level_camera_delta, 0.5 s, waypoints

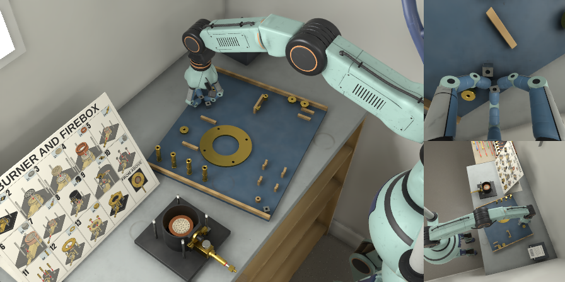R -35 1216 1133, 0 100 1, -99 0 15, 13, tips 0 -15 131, 12 7 132, -13 7 132. Base. Camera 1229, 0 78 62, 100 0 0

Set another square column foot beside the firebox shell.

R499421486499497500487t500506497i492495494m509495494
